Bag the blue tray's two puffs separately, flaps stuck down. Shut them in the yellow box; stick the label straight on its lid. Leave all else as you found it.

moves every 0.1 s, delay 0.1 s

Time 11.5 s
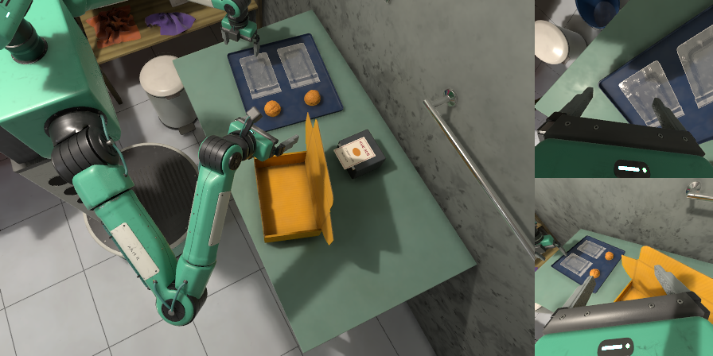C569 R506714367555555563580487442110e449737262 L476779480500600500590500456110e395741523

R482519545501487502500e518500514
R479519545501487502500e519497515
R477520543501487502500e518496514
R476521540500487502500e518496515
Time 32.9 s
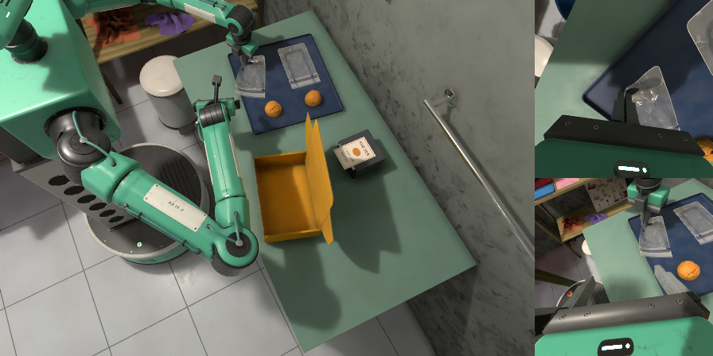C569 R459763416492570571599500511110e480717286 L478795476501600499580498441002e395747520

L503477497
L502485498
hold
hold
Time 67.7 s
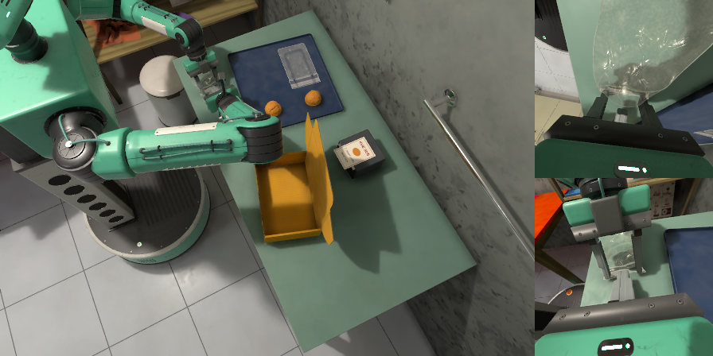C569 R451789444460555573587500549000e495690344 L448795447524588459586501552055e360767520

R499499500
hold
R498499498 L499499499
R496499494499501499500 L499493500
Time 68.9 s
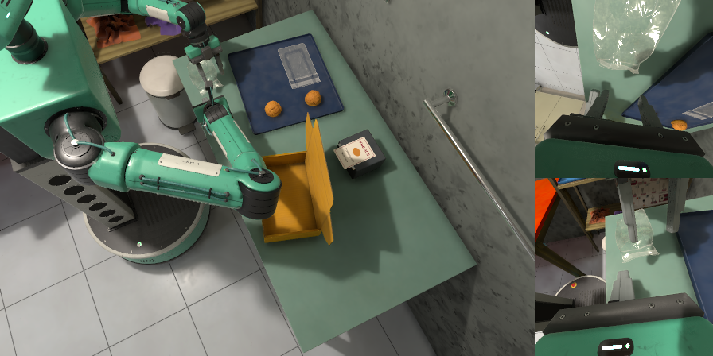C569 R444787430467563570590500543000e493708317 L455778448523588459586501552055e371762522

R498499497 L548491495500496499500
L547494487500492498500
L546497479499489498506
L545499472499486498500
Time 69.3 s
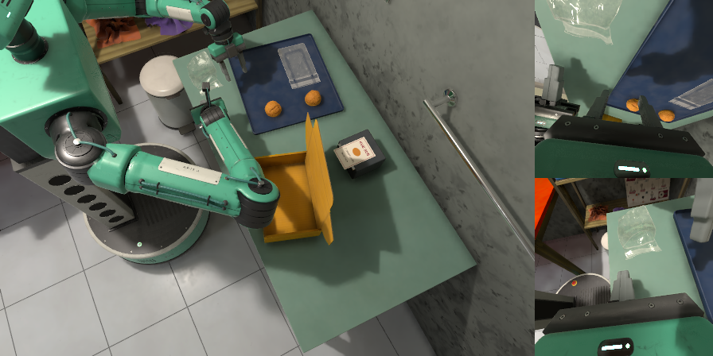C569 R443787428468565570591500542000e492711313 L475775446526588460583501556055e388760515

L544500469499485497514
L542501468499485497500
L541502469499485497510
L536501474498487497500
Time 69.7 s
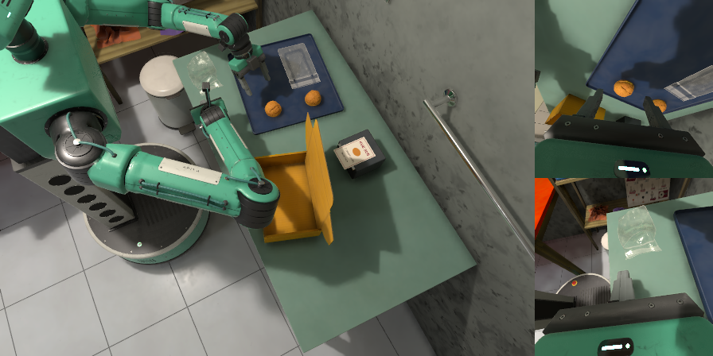C569 R443787428468564570591500542000e492711313 L494775434536587465570500572075e402760501

L527501479498490497500
L514500489499494498500
L504499496
L499499501500499499500
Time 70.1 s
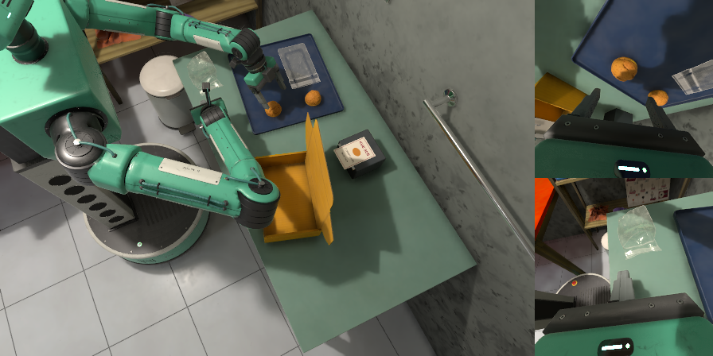C569 R443787428468564570591500542000e492711313 L506776425543585469558500581085e410760491

hold
hold
L499499500
hold
R498500501
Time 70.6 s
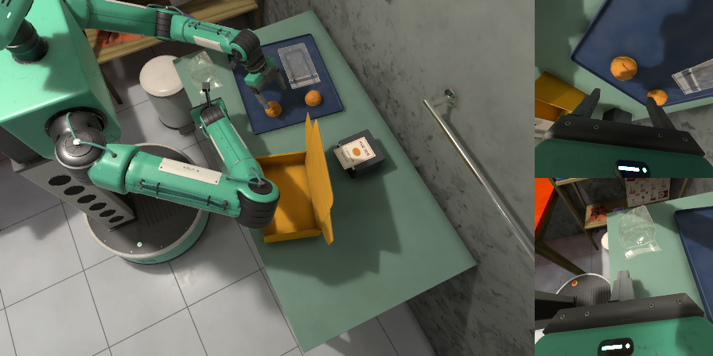C569 R443787428468564570591500542000e492711313 L506776425543585469558500582085e410760491

R497500501 L498499501
hold
hold
hold
L497509499500500500497
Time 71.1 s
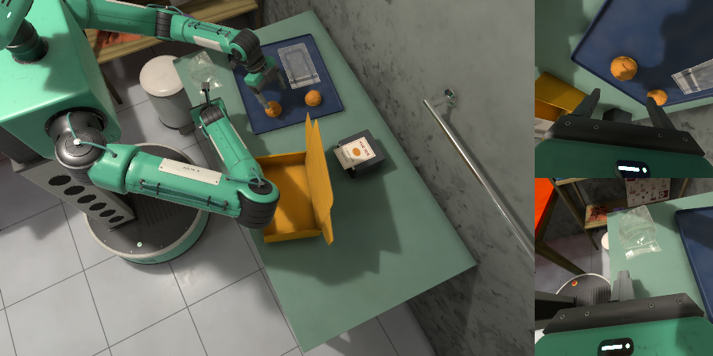C569 R442787429468564570591500542000e492711313 L506776425543585469558500582085e410760491

L495519498500500500496
L495528498
L496529499
L496526500
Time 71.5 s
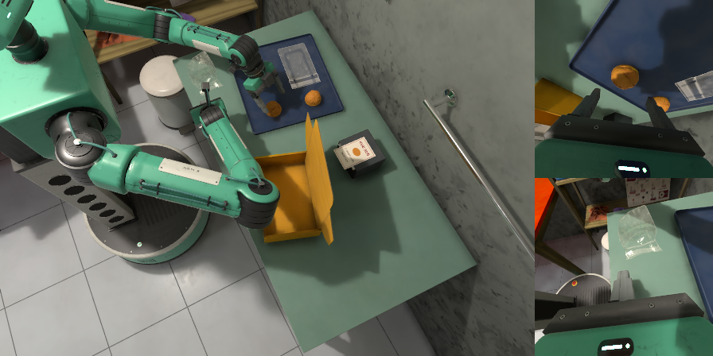C569 R442787429468564570591500542000e492711313 L505784424543585469558500582085e406765490

L498518500
L499509500500500500497
hold
L499498501500500500497
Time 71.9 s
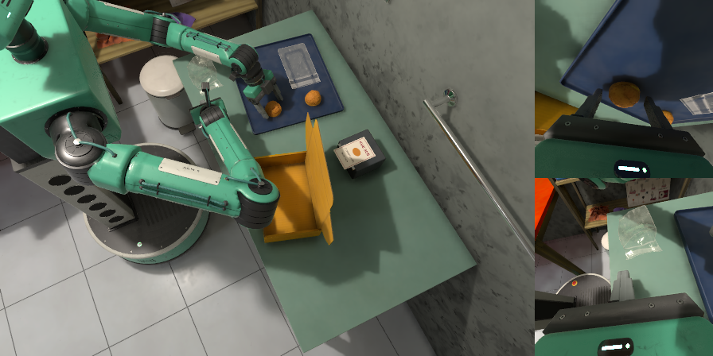C569 R442787429468564570591500542000e492711313 L505791424543585469558500582078e404767489

hold
L499498500500500499497
L499499500
L499499500500500500497
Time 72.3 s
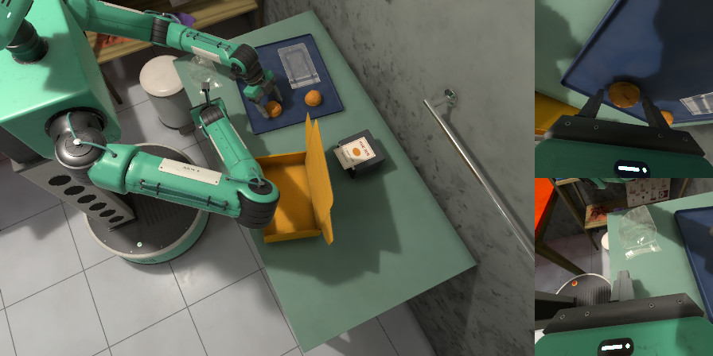C569 R442787429468564570591500542000e492711313 L505791424543585469558500582072e404767490

hold
L499499500500500500497
hold
L498499500500500500497
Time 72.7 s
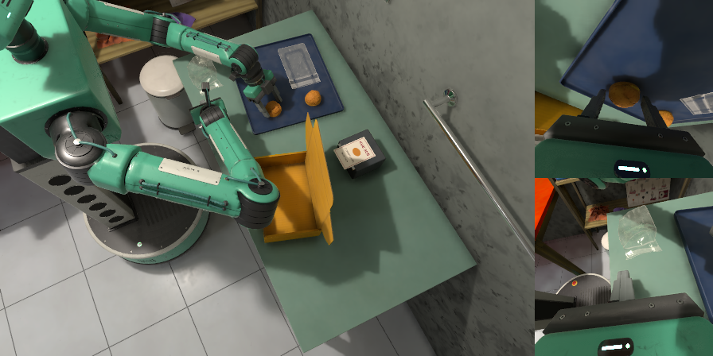C569 R442787429468564570591500542000e492711313 L505791424543585469558500582066e404767490

hold
L499499501500500500497
hold
L499499500500500500497
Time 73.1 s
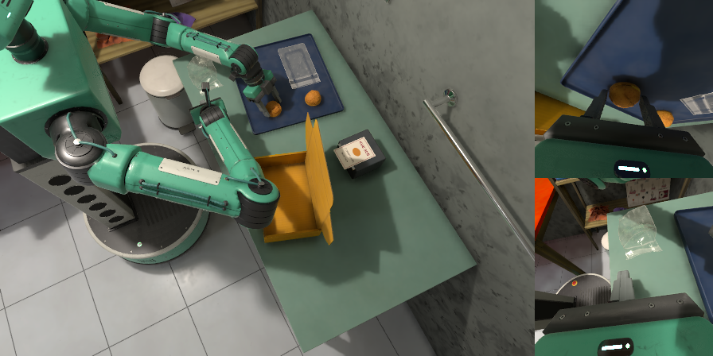C569 R442787429468564570591500542000e492711313 L504791424543585469558500582060e404767490

hold
L499499500500500499497
hold
L499499501500500500497
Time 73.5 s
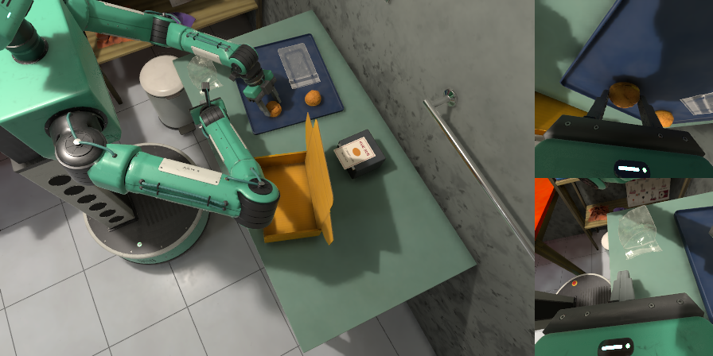C569 R442787428468564570591500542000e492711313 L505791424543585469558500582054e404767490

hold
L499499500500500500497
hold
L499499500500500500497
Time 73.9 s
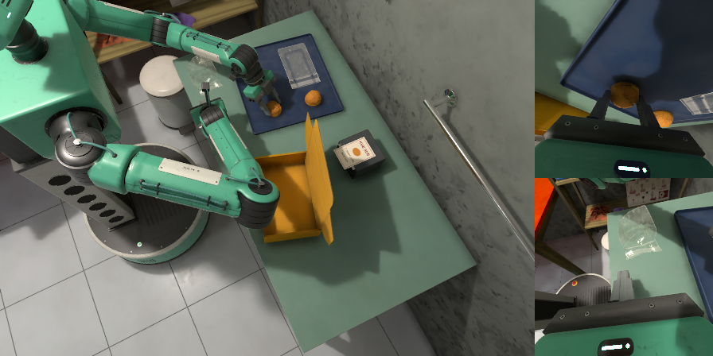C569 R442787429468564570591500542000e492711313 L505791424543585470558500582049e404767490

hold
hold
hold
hold
L498486500
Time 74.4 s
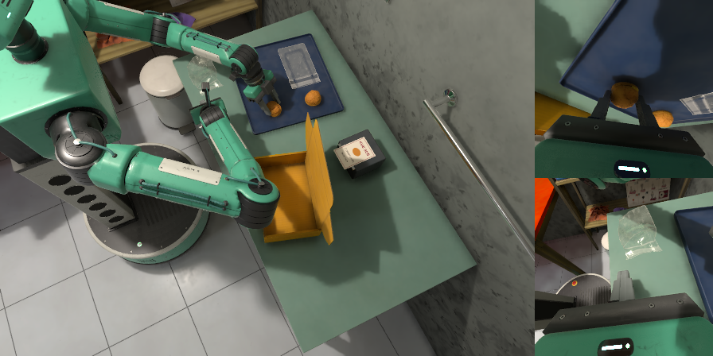C569 R442787429468564570591500542000e492711313 L505791424543585470558500582046e404767489

L498476500
L499481500
L499493500
hold
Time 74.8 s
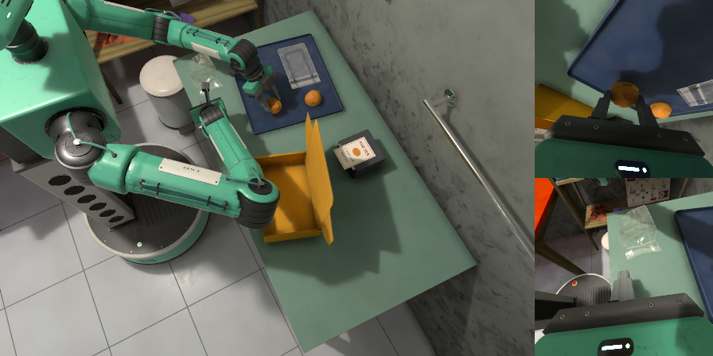C569 R442787428468564570591500542000e492711313 L504785424543585470558500582046e406765490

hold
L498487501
L495475503500501500500
L484474512500504500500
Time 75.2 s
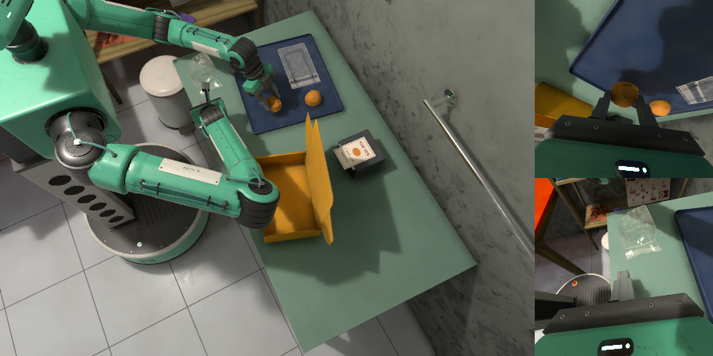C569 R442787429468564570591500542000e492711313 L504781424543585470558500582046e407764490

L472483521500506501500
L462490529501508501500
L458494532501510502500
L456496533501510502500
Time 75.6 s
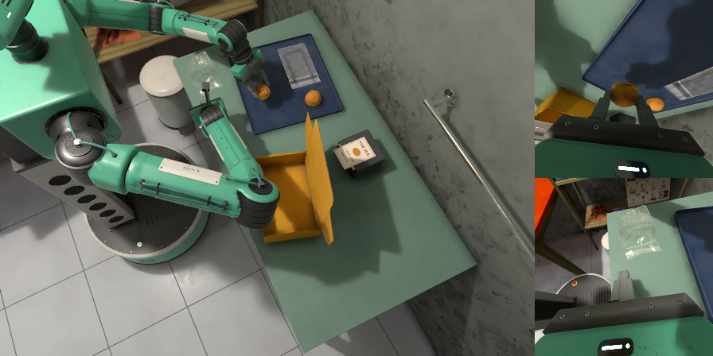C569 R442787429468564570591500542000e492711313 L492775434539586467565499576046e401762500

R500499500 L456496532501510502500
R503499501 L455497529501510502500
R507500503 L455497525501510502500
R511501504 L453499513501510502500
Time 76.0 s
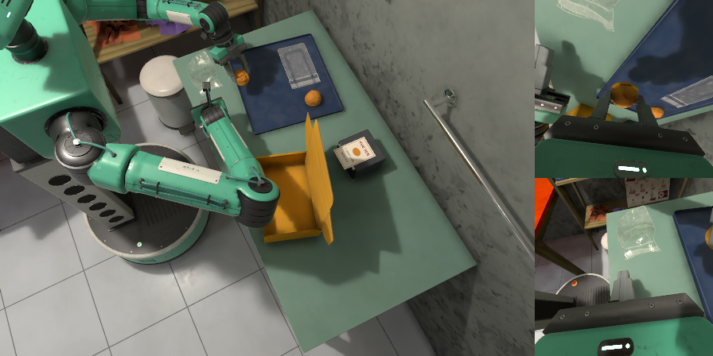C569 R443787429468564570591500542000e492710314 L474774447532587463576500565046e387761514

R514501505500501500500 L451501501501510502500
R516500505 L453506491500509502500
R516500504500501500500 L458511487500508501500
R515500505500501500500 L473518490501505501500
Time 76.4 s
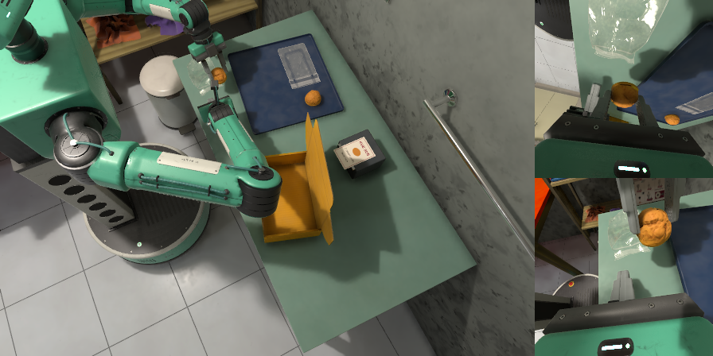C569 R450787431469564570591500541000e494704318 L455775447525588460584501555046e374761521

R515501505 L487524495
R513501504500501500500 L495525498500501501500
R510500503 L498520500
R504499501 L499511500
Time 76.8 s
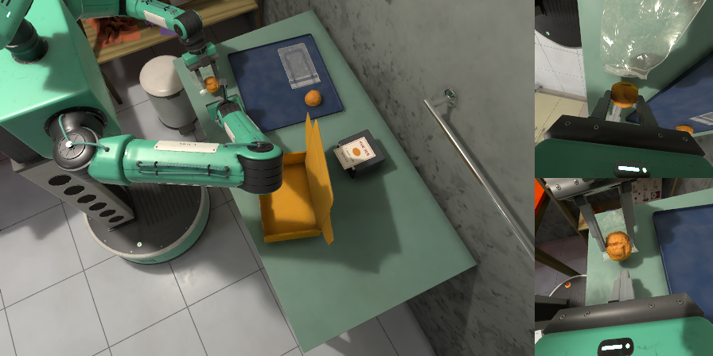C569 R456788433469564570592500540000e495692327 L449785445523588459586501552046e367764521

hold
hold
hold
hold
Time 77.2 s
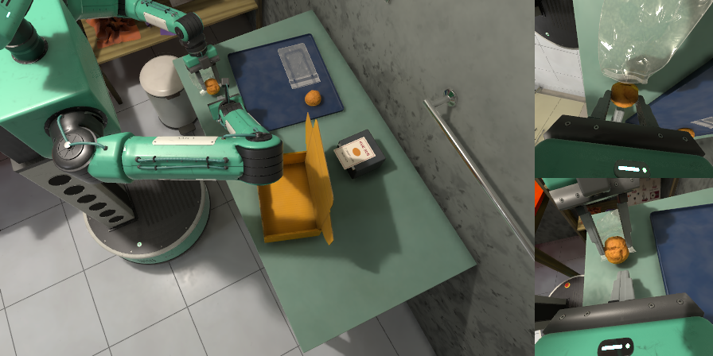C569 R457788433470564570592500540000e495688331 L449787445523588459586501552046e366765521

hold
L499499499
hold
R498500499
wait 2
L498501502
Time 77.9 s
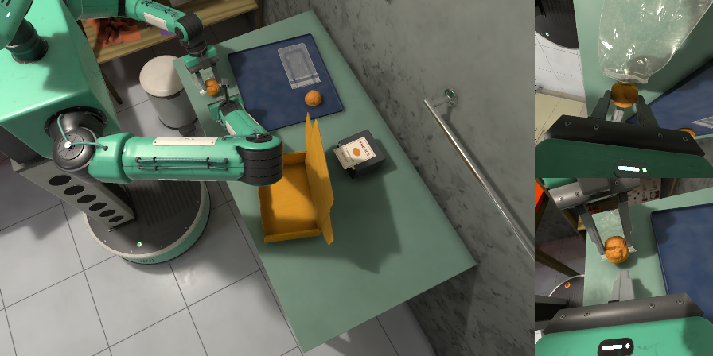C569 R457788433470564570592500540000e495688331 L449787445523588459586501552046e366765521

L497504504
L495506507
L494507508
L494507508
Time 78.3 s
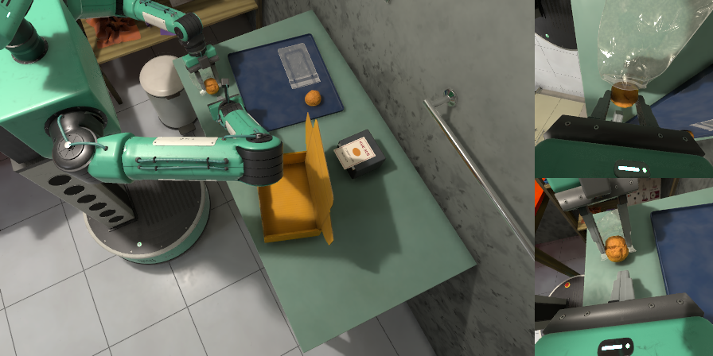C569 R457788433470564570592500540000e495688331 L448789447523588459586502552046e364765522

L495506507
L496505505
L497503503
L498501501
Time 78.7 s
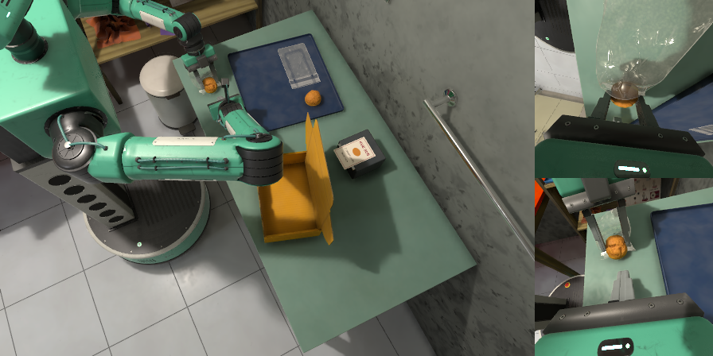C569 R457788433470564570592500540000e495688331 L446792449523588459586502552046e359764523

L499500500
hold
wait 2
R497500502501500500500 L500499500500500500516
R495502504502499500500
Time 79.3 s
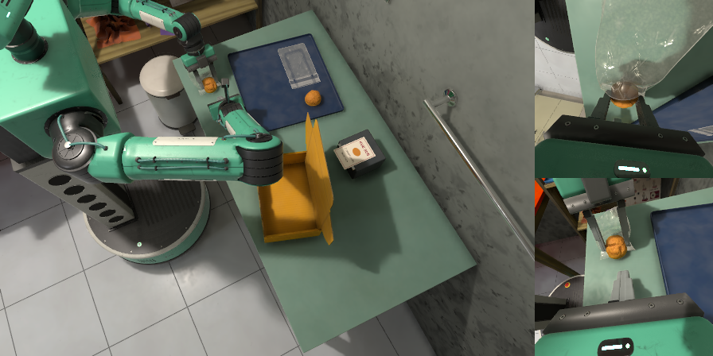C569 R457788433470564570592500540000e495689330 L446792450523588459586501552046e359764523

R494503506502499501500e501502511
R493504508503498502500e501501516 L499499499
R493504509503498502500e501502515 L500500498
R493504508503498501500e500504517 L501501495
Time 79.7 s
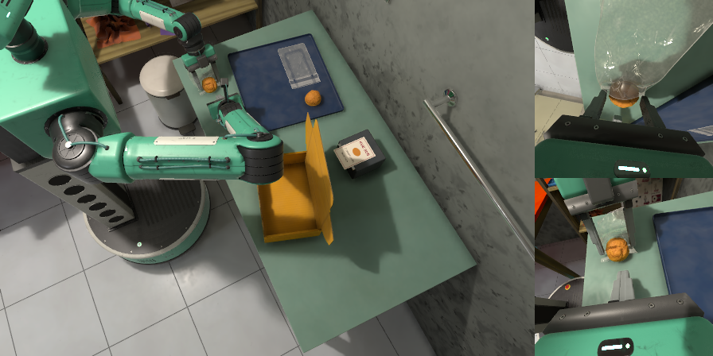C569 R455789436467561572591500541000e496691333 L446792450523588459586502552062e359764523

R493504508503498501500e500504516 L503503494
R493504508503498501500e500506514 L503504494
R494504507503499501500e500504513 L502505496
R496502505502499501500e500503509 L500505498
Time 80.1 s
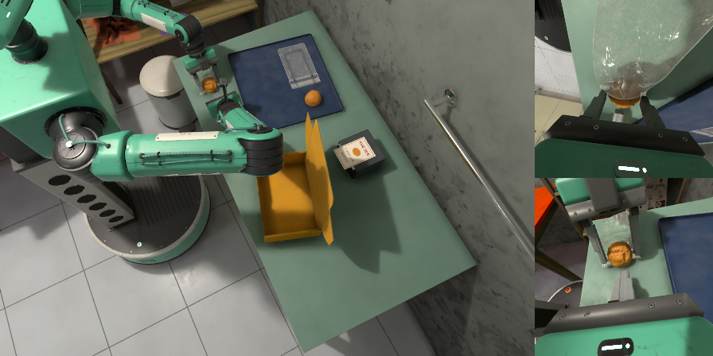C569 R453791439464558573590500544000e496693338 L448793448523588459586502552062e360765522

R497501503e500501507 L499504499e498504496
Re500499504 L499503499
L499502499
hold
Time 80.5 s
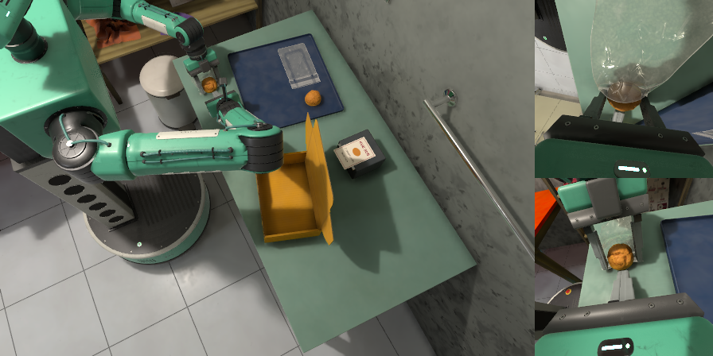C569 R452792441463556574589500545000e496694340 L448795447523588459586501552062e360767521

L499502500500500500500
hold
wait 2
R500499499
hold
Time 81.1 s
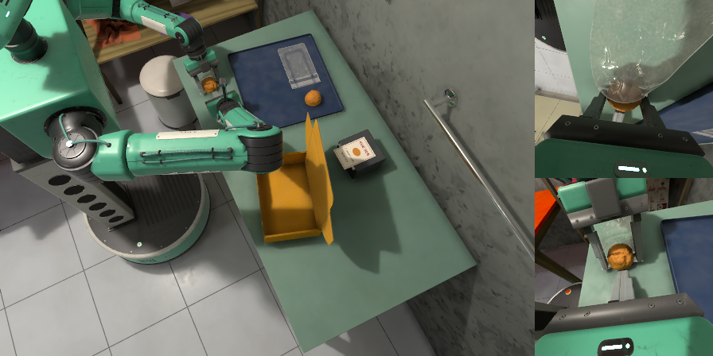C569 R452792441463556574589500545000e496694340 L448795447524588459586501552062e359767521

R500499499
hold
hold
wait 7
L499502499501500500500
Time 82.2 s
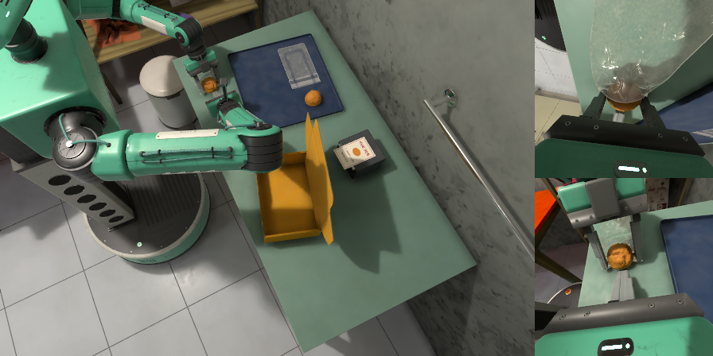C569 R452792441463556574589500545000e496694340 L448795447524588459586501552062e359767521

hold
hold
L499502500
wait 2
R498500502501499500500
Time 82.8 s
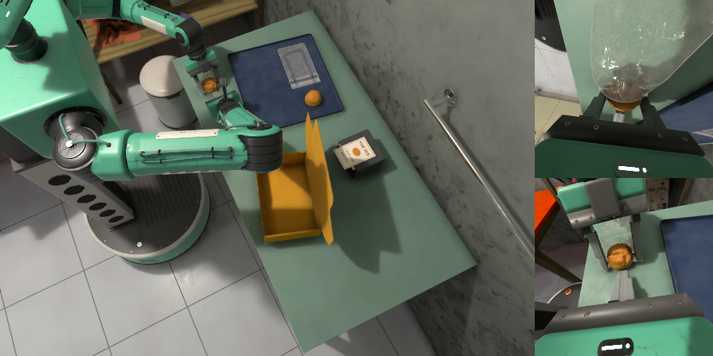C569 R452792441463556574589500545000e496694340 L448795447524588459586500552062e360767521

R497501505502499501500 L499503500
R495501508503498501500
R493501509503497501500
R493500510503497501500e499506512
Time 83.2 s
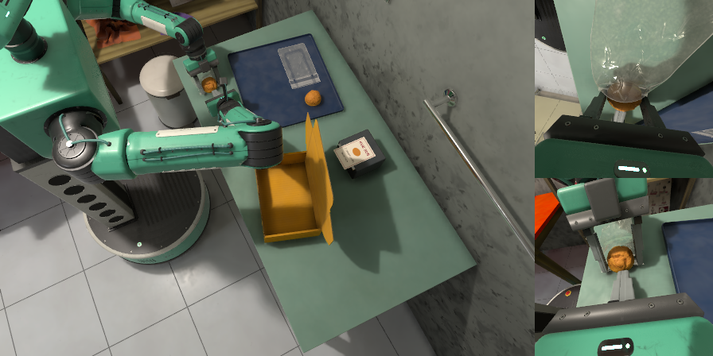C569 R451792443460553575588500547000e496694343 L448795447524588459586500552062e360767521

R493500510502498501500e499507510
R493499509502498501500e499503511
R493499509502498501500e498502515
R494499508502498501500e499502510
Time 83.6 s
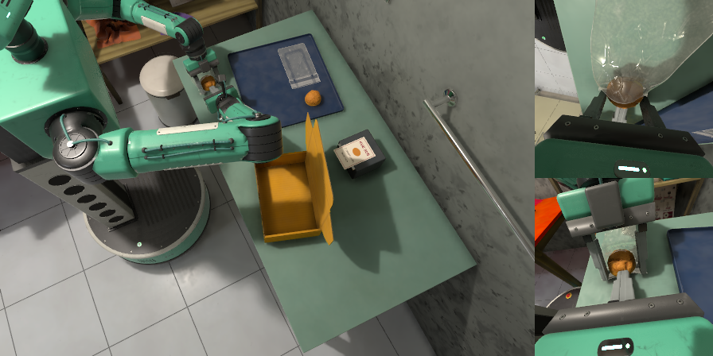C569 R449792448457550575587500550000e495696347 L448795447524588459586500552062e360767521

R495500506502498501500e499505508
R498499503e500503504
Re500501502
hold
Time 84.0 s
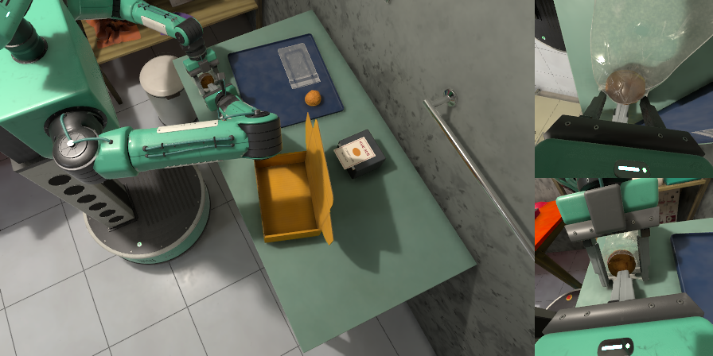C569 R447793450455548575586500552000e495698350 L448795447524588459586500552062e360767521

hold
R497499504
R494499508501500501500
R493499510
R493499509
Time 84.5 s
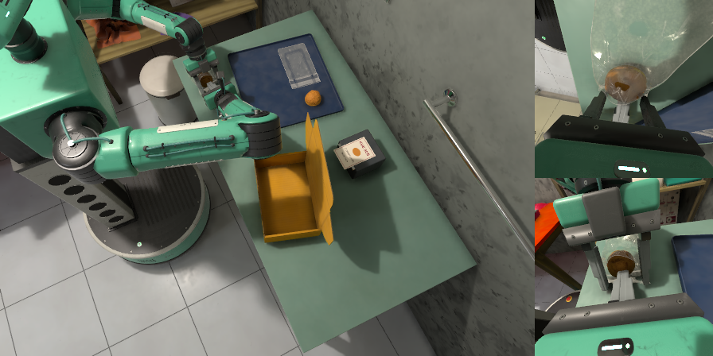C569 R446793453454547575586500552000e495699352 L448795447524588459586500552062e360767521

R496499506
hold
hold
R499499499
hold
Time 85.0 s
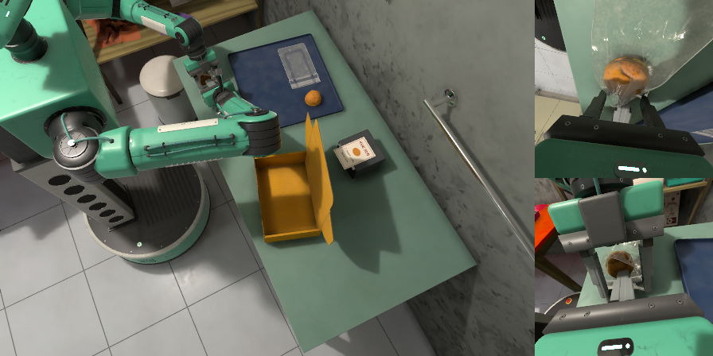C569 R445793454454547575586500552000e494700353 L448795447524588459586500552062e360767521

R498500502
R496500506
R495499507
R496499507
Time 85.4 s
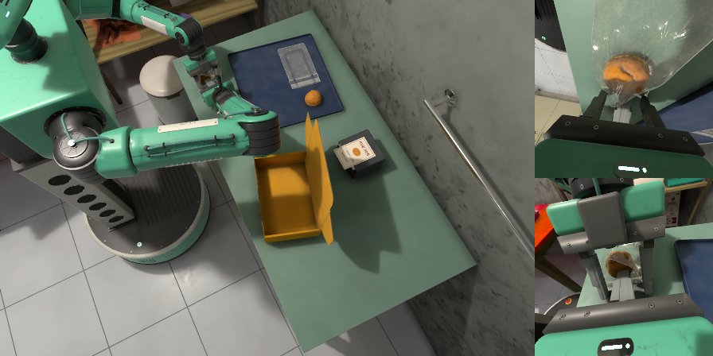C569 R444793455454547575586500552000e494701353 L448795447524588459586500552062e360767521

hold
hold
hold
R497499501501500500500 L499503500499500499500
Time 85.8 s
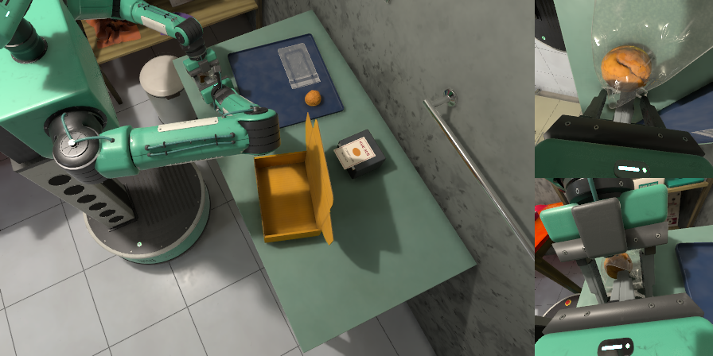C569 R443793457454547575586500552000e494701355 L448795447524588459586500552062e360767521

R496499502 L499503500497500498500
R495499503501500501500 L499502500496500498500
R494499505501500501500 L499502500497500498500
R494500505502500501500 L499503500498500499500
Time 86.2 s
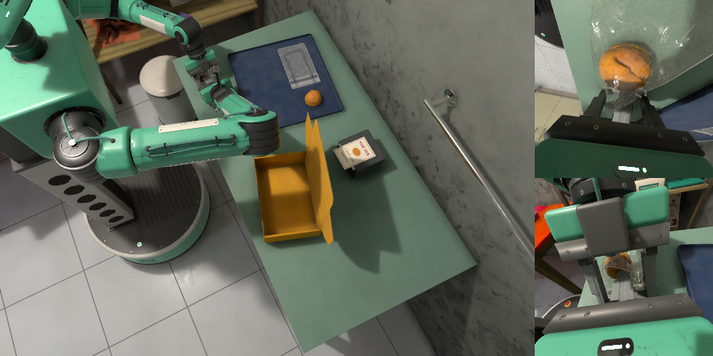C569 R442792458454546576586500552000e494703355 L448795447526586456586501552062e357767521

R494500505
R495499503
R496499503501500500500
R497499501
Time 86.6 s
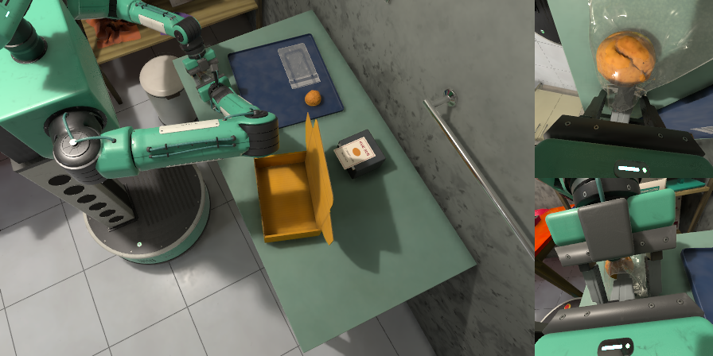C569 R440793460454545577586500552000e494706355 L448795448527585454586501551062e356767521

hold
hold
R499500500
hold
R499500501 L499503500499500500500
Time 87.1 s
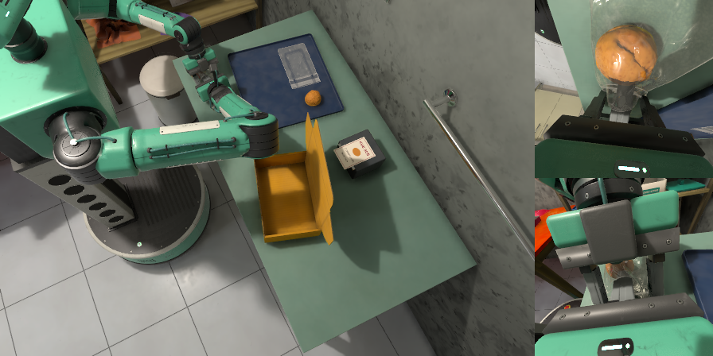C569 R439792461454544577586500552000e494707355 L448795448527585454586501551062e356767521

R499499503 L499503500498500499500
R498499505501500501500 L499503500498500498500
R497499507 L499503500498499499500
R497500507
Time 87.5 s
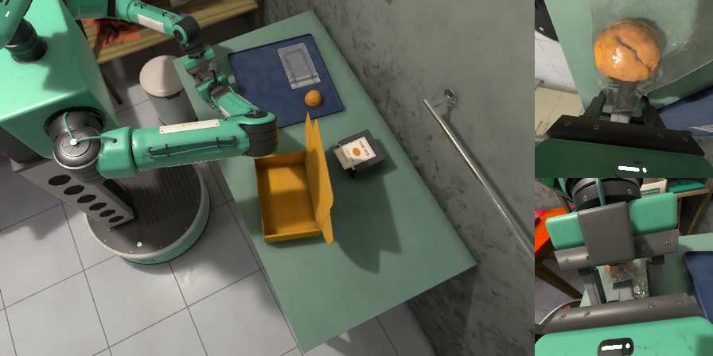C569 R439792462453543577586500552000e493707356 L448795448529583452586500551062e354767521

R498499507 L499503500500500500500
R498499506
R498499504501500500500 L499503499500500500500
R499499502
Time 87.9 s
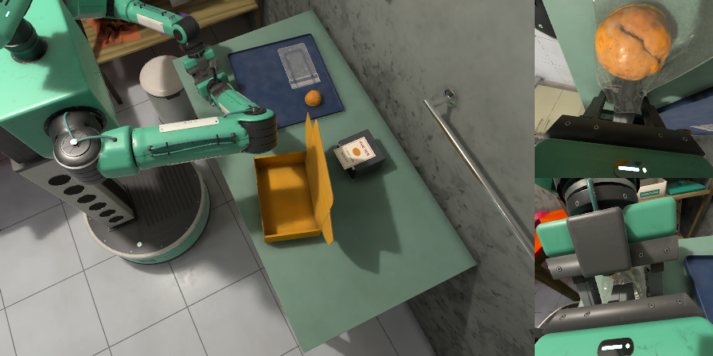C569 R438793465453543577586500552000e493708359 L448795448529582450586501552062e353767522

hold
hold
hold
R501499495
R503499491499500500500
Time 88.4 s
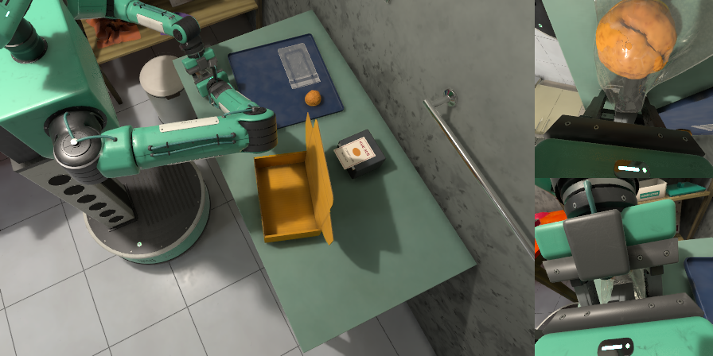C569 R438792466453542578586500552000e493708359 L448795448530581450586500552062e353767521

R505500486
R506500483498500499500
R509499481497500498500
R511497480495500496500
